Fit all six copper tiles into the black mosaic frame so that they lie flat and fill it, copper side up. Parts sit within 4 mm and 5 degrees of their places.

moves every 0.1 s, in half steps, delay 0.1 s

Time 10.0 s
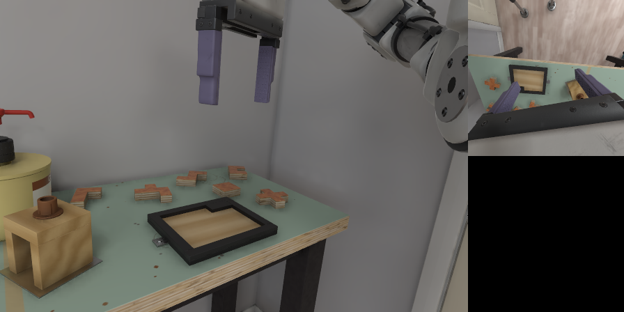C514 R503505343501600501445501417110e572470395

hold
B501499494
B505498479
B509496463
B511495454
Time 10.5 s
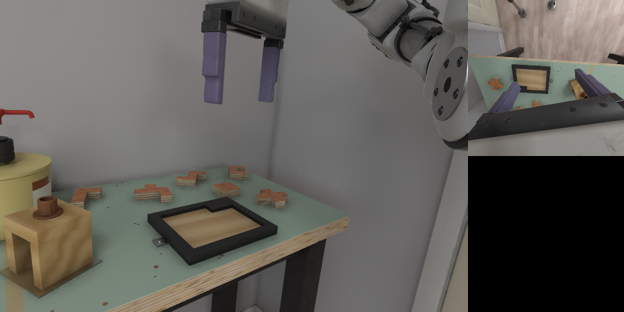C514 R506505351501600501440501420110e578470399

B510495456
B507497468
hold
hold
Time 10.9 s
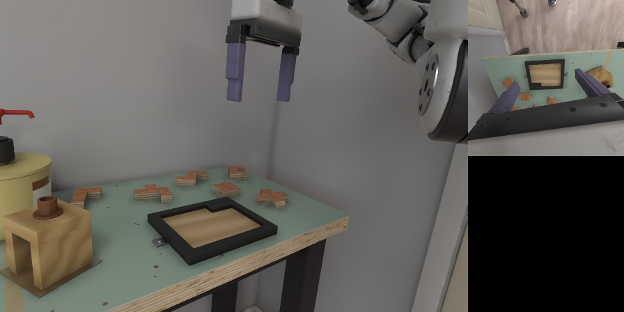C514 R512505364501600500433501426110e588470404

R500500500500500500460 B500500500
R498506513e514488491
R496516529500502500500e525482486
R493528548500504500500e525500490
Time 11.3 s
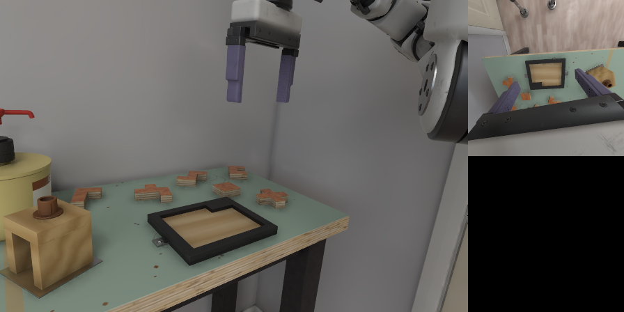C514 R511507367501600500432501426110e591468403

R491540570500504500500
R489550584502504501500e524520497
R488554590502506501500e522502491
R490554591502506501500e515512497
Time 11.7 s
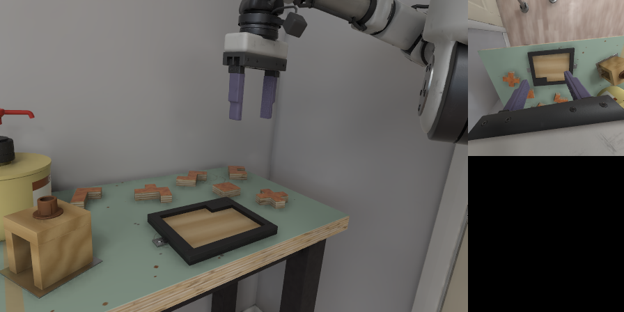C514 R508517383501600500430500429070e596472402

R490556591502506501500
R489558593502506501500
R488558590502506501500
R489560588502506501500
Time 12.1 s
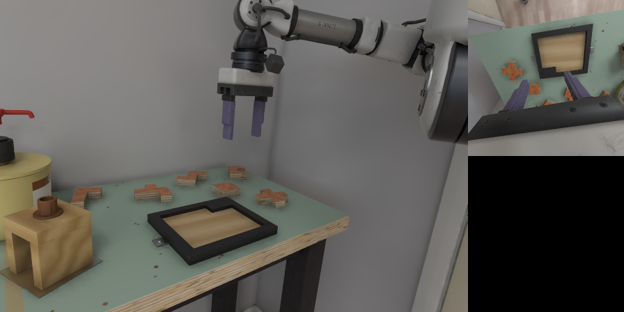C514 R506529403501600500427500432070e596479404

R490562587502506501500
R488564586
R489566584502504501500
R488568581502506501500
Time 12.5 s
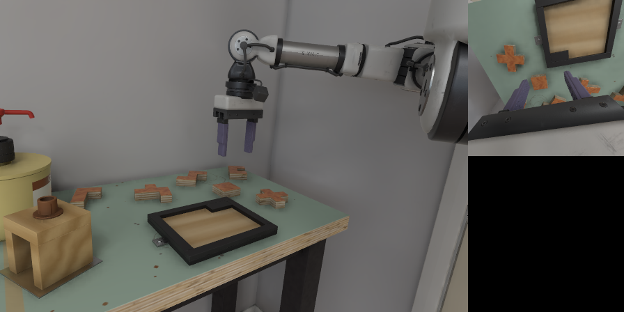C514 R503542419500600500425500434070e593485405

R490570578502506501500
R491566567502506501500
R492558552
R495542531502502501500
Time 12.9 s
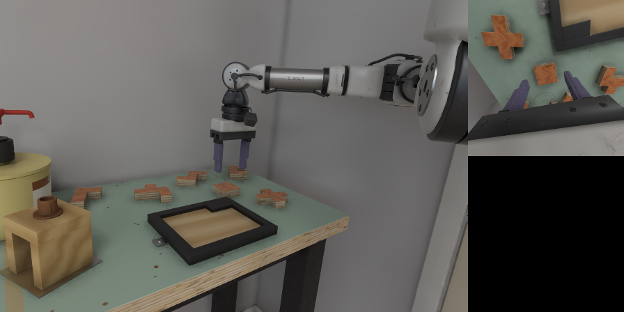C514 R501558435500600500422500438070e587494408

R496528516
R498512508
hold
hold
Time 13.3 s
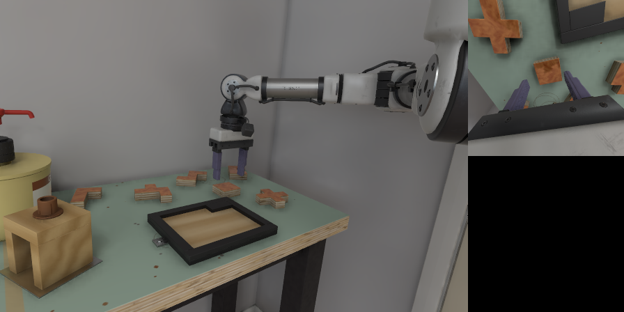C514 R501561438500600500422500438070e586496409

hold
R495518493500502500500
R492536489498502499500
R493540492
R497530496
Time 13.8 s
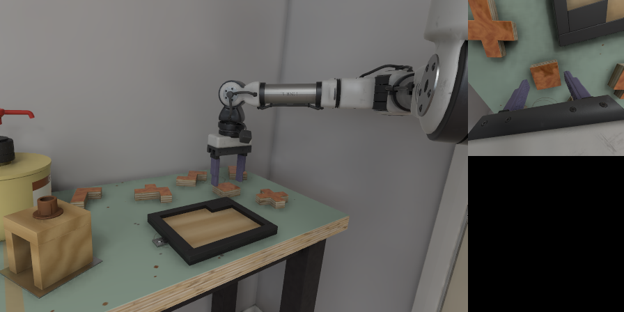C514 R499567436500600499421500439070e585499409

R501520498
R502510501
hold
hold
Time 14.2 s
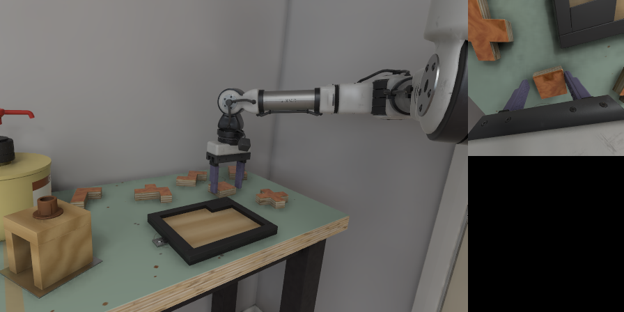C514 R499570436500600499421500439070e585500409

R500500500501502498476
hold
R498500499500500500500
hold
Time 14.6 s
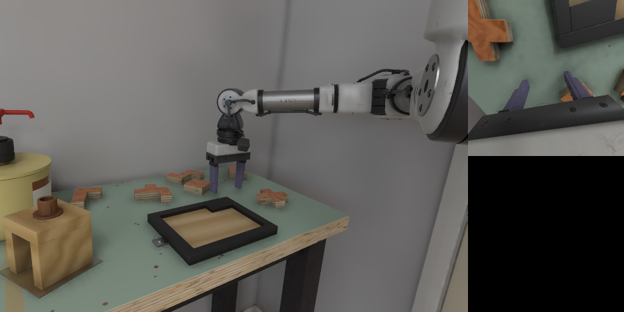C514 R499570436501600500420501439070e585500409

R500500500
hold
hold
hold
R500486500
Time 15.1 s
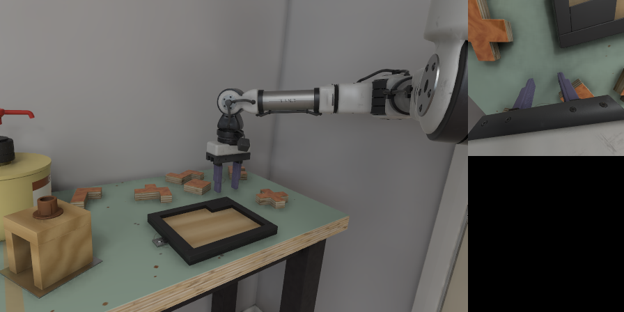C514 R499570436501600500421500439046e585500409

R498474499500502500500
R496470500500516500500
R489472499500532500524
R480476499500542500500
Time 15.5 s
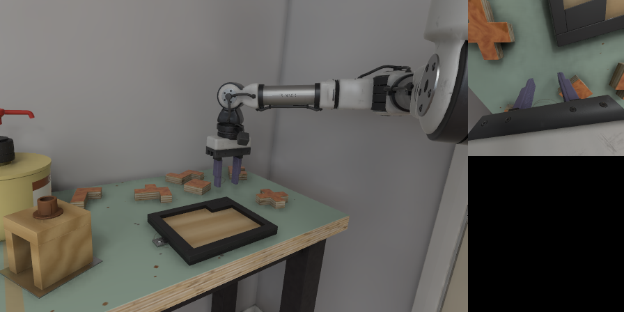C514 R499565436501600500416500446046e584497409

R471480499500546500500
R465488498500546500500
R462494499500546500500
R462498499500546500500
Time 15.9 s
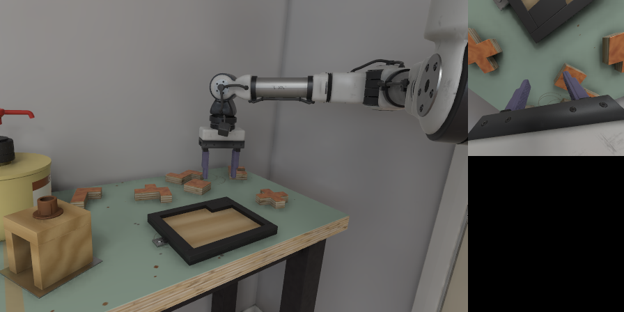C514 R492561435501600500403501477070e578496411

R464500500502546501500
R463500497502546501500
R463500497499546502500
R467500499499540502500
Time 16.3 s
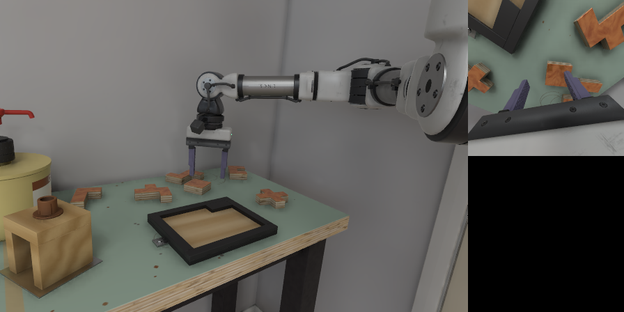C514 R484561435501600500401501513070e571496412

R473500500500534500500
R482500500500524500500e484508501
R489500499500514500500e494510504
hold
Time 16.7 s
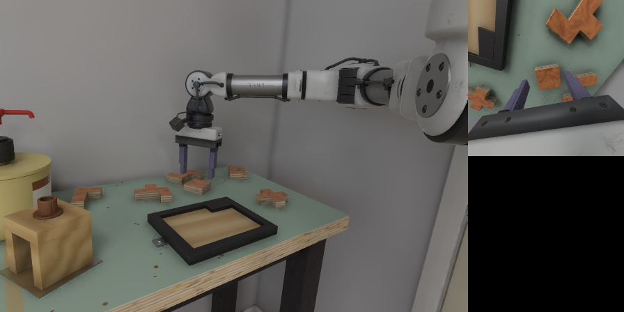C514 R479561435500600500406500535070e566497412

hold
hold
hold
R499518502
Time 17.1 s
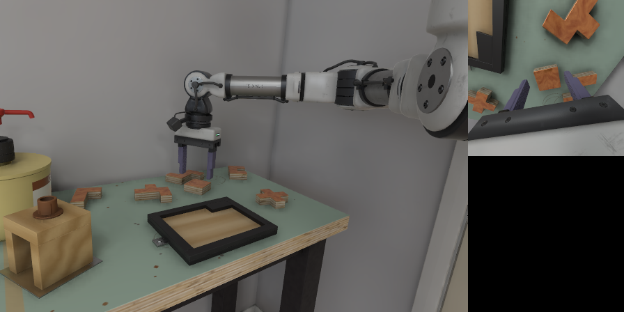C514 R479561435500600500407501536070e566497412

R498536504502502501500
R499542502
R502532501
R502518501
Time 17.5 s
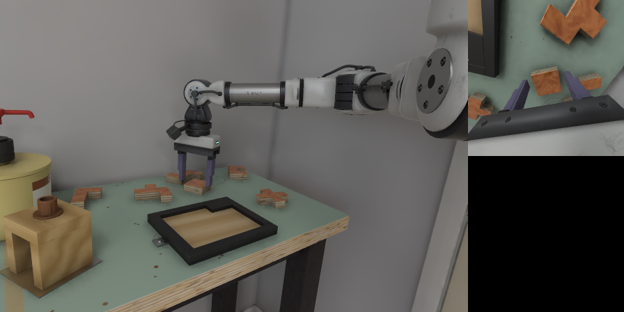C514 R479567435500600500407500537070e566500412

R500510500
hold
hold
R500500500500500500476
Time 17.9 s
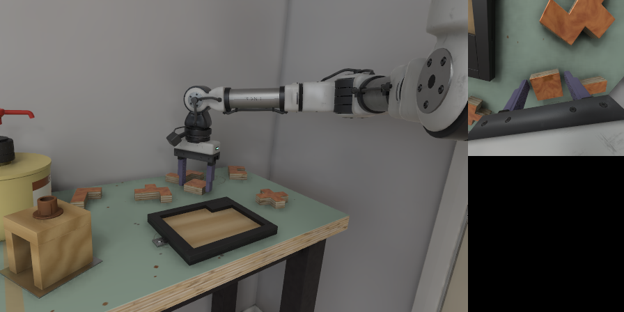C514 R479570435500600500407500536070e566501412

hold
hold
hold
hold
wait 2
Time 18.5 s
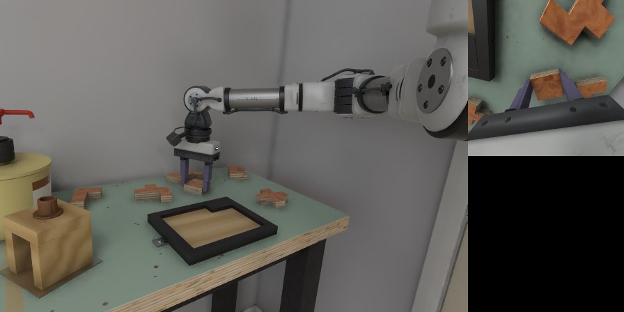C514 R479570435500600501407500536054e566501412

hold
R500488500
R501472498
R509452487500506500500
R518442469500512500500
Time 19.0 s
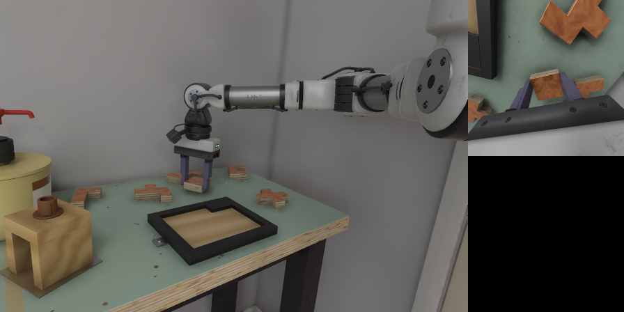C514 R479566435500600500407500537054e567498412

R533456445500518500500
R543478423498524499500
R550492415498526499500
R552498412498526499500
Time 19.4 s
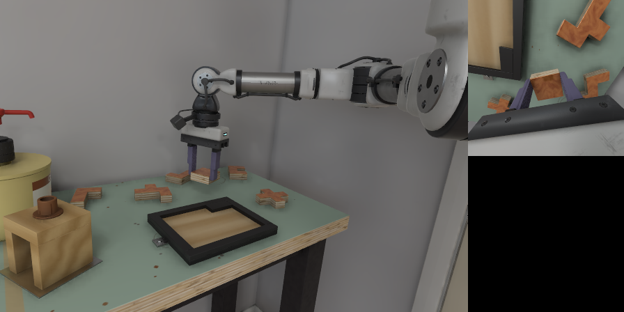C514 R487558422500600501414500551054e579494410

R550500411498526499500
R550502411498526499500e552506486
R552504412498526499500
R550504415498524499500
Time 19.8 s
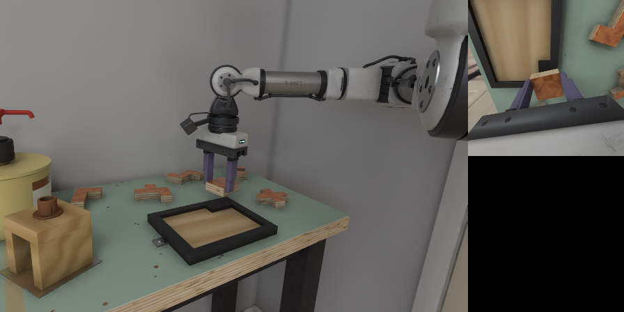C514 R497558405500600501424500565054e587494408

R543508425500522500500
R534516437500520500500
R524520458497514501500
R514518478498508499500
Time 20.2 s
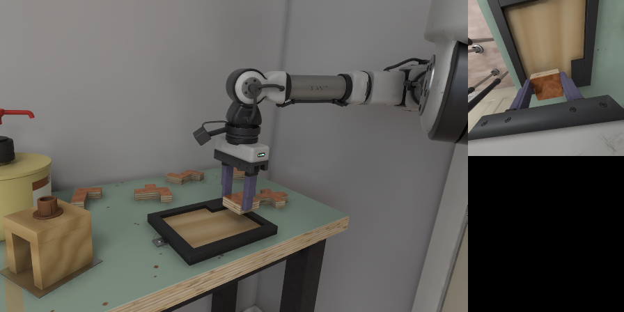C514 R507560389500600501436499577054e595495405

R505514491
R501510498500500500500
hold
hold
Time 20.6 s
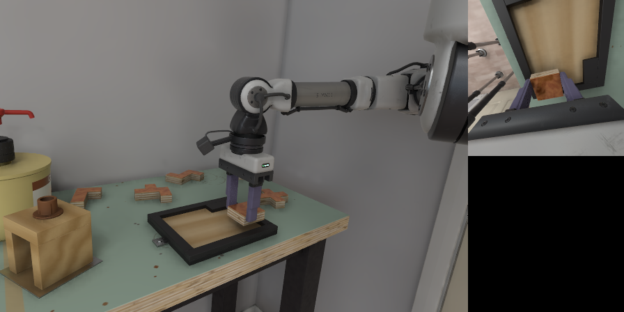C514 R508563386500600500438500579054e597496405

R500500500
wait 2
R501502498
R501504498
R501506498
R501506498
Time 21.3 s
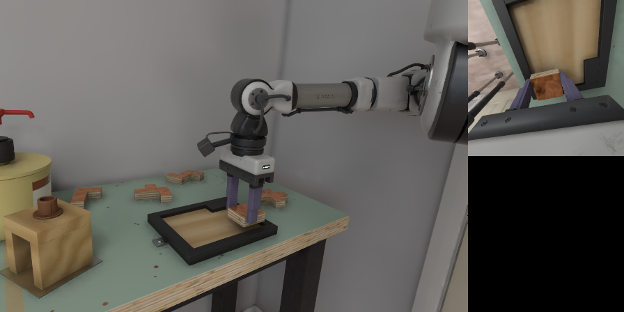C514 R509564386500600501438500579054e597497405

R500508500
R500510500
R500510500
R502508501
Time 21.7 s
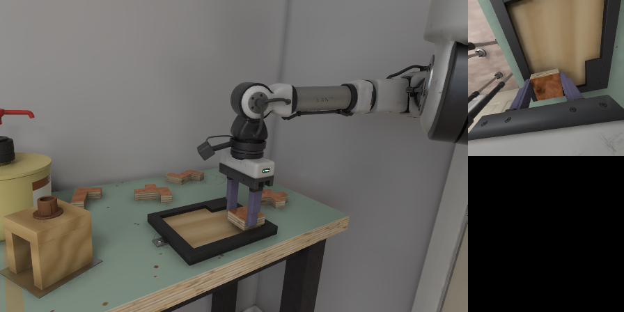C514 R509566386500600500438500579054e597498405

R503508499
R503508499
R502506501
hold
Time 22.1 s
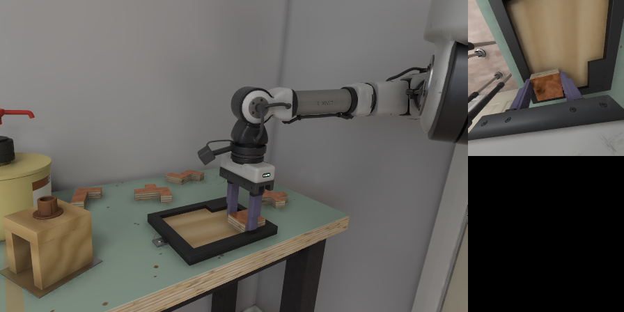C514 R509567385500600500438500579054e597499405

hold
R500502500498500499510
R500502500498500499509
hold
hold
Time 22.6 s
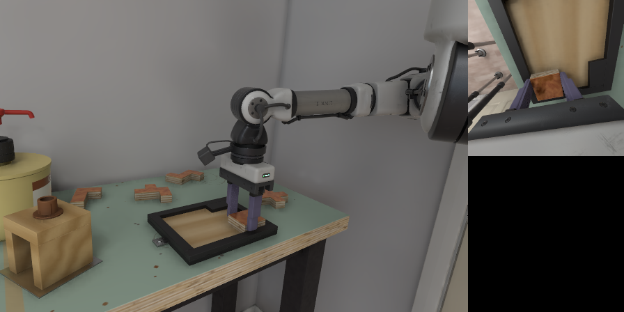C514 R509567386500600500438500579054e597498405

hold
hold
hold
hold
R500486500
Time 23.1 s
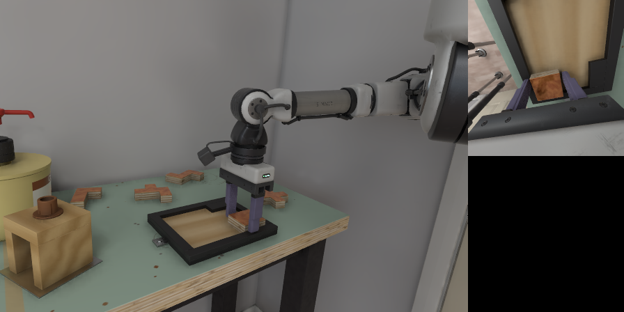C514 R509568386500600500438500579063e597499405

R500472504500496500500e503490499
R499464533500486500500e508486497
R497466568500476500479
R498476593500470500500
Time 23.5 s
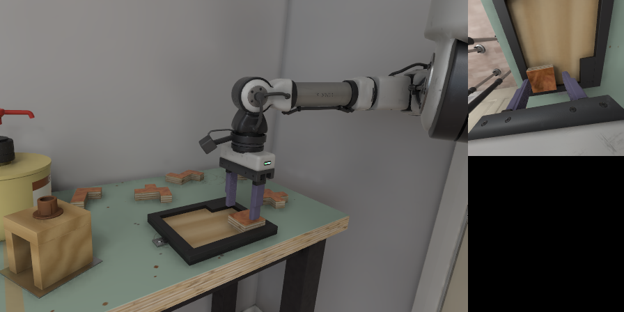C514 R509561393501600500431500572063e598495404

R497490604500468500500
R496498610502466501500
R496500610502466501500
R496500610502466501500
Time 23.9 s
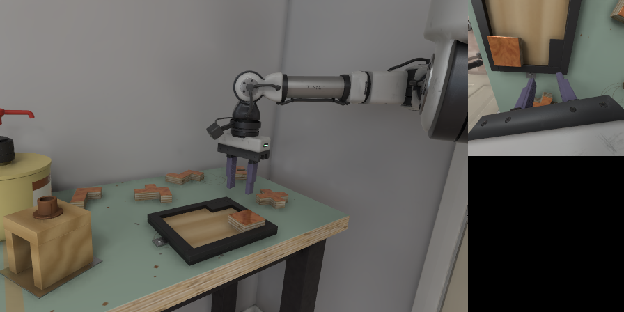C514 R507560416500600500415500553042e597494405

R496498610502466501500
R496500610500466500500
R496500610501466498500
R494500609503466499500
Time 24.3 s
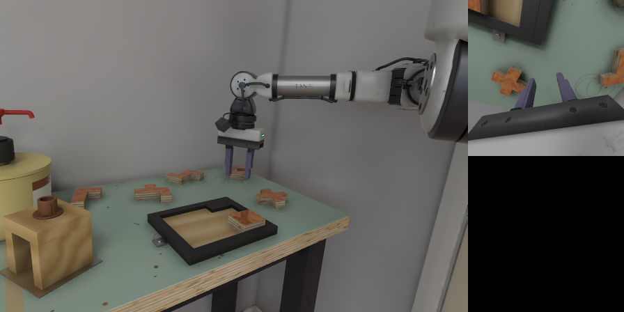C514 R506560440501600499404501530042e590494407

R494500609502466501500
R496500610502466501500
R495502607502466501500
R495504594503470499500
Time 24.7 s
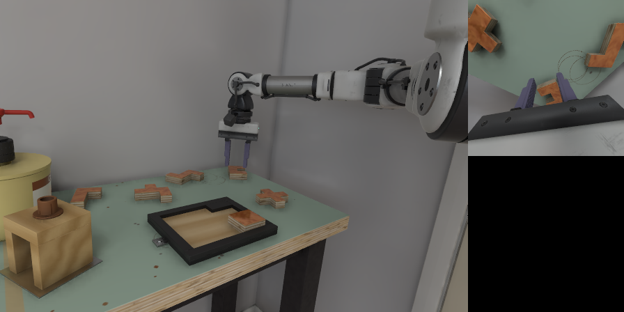C514 R505560464500600499400500504042e577495411

R496508579503476499500
R497512555503482499500
R498514530502488501500
R498508513
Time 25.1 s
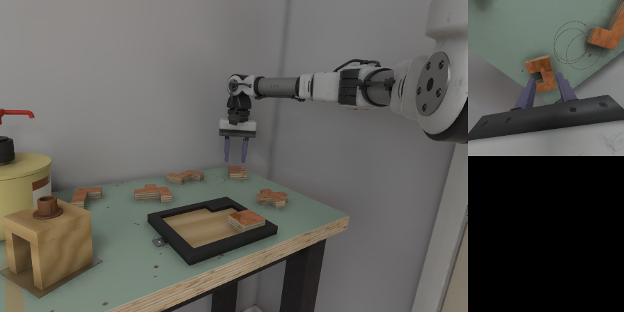C514 R504561476500600499400500491042e568496412

hold
hold
hold
R497518501
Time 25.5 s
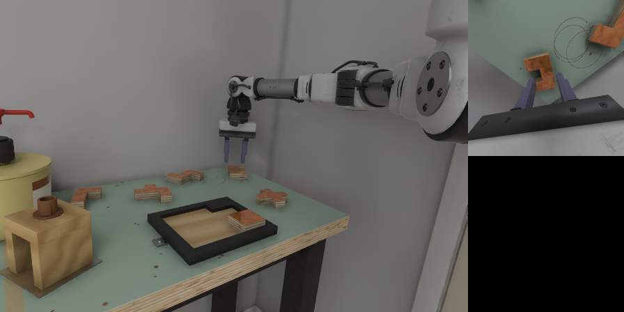C514 R504562477500600499401500490042e567497412

R494534499
R495538497
R498532499
R502520501
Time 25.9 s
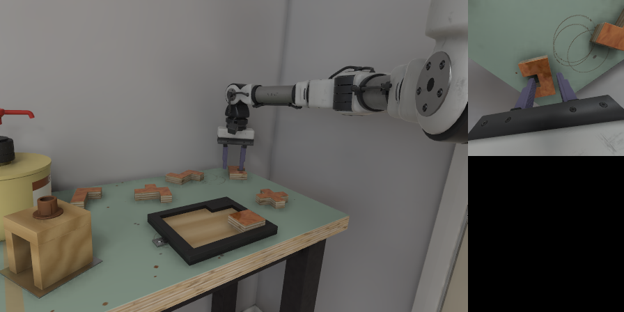C514 R503569476500600499401500490042e566501412

R500510500
hold
hold
R500500500501500498476
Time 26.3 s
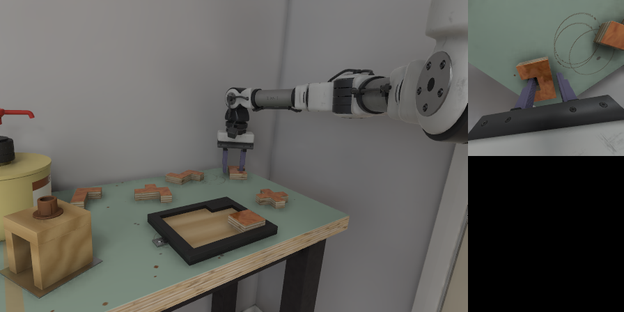C514 R503571476500600500401500490042e566501412

hold
R500500500500500500500
hold
hold
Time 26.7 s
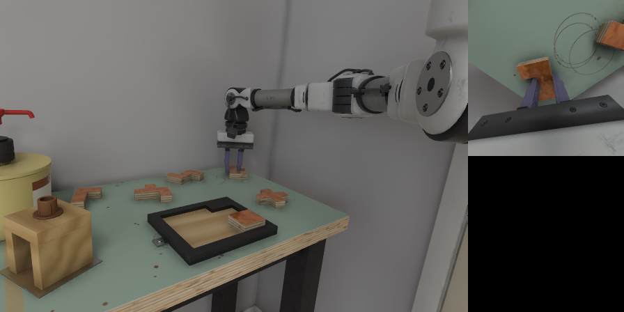C514 R503571476501600500401501490026e565501412

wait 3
R500486500
R499468497500502500500
R494450481500508500500
R487440460500518500500
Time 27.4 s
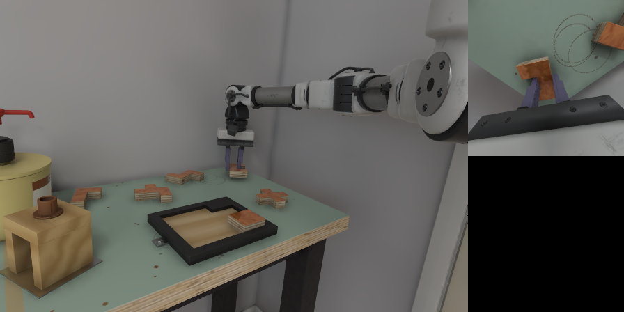C514 R503566476501600500400501491026e567498412

R477454430500526500500
R471478407498532499500e540494496
R468494396497534501500e536504496
R464500394497536501500e524500497
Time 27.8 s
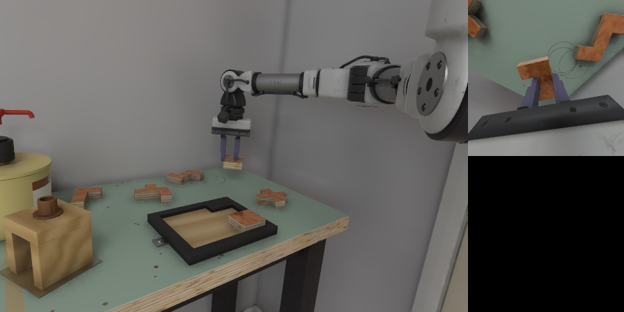C514 R498558459501600501401501512026e576495411

R465500392498536499500
R465502392498536499500
R464502394497534501500
R464500394497534501500
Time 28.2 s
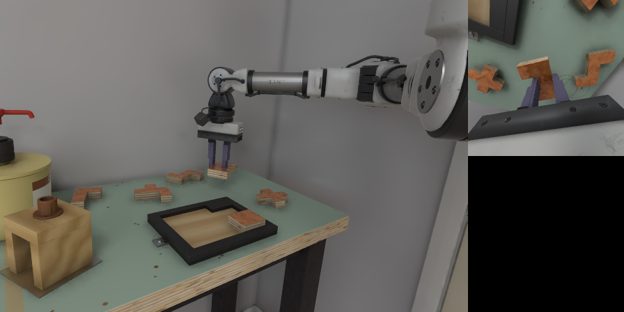C514 R491558436501600500407501538026e577494411

R465500392500536500500
R465500392500536500500
R467502393498534499500
R467502398497534501500
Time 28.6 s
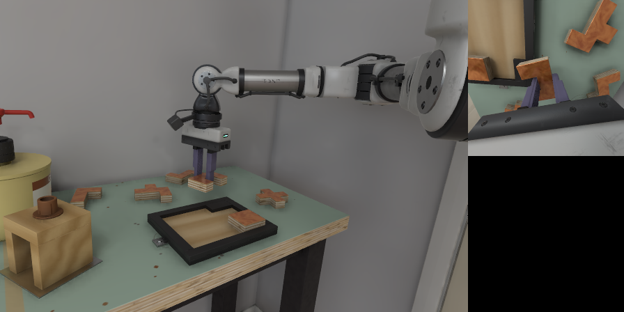C514 R484558413501600500420500561026e573493411

R470504409497532501500
R475506422498526499500
R482510446500518500500e474514503
R490512470500510500500e486514502
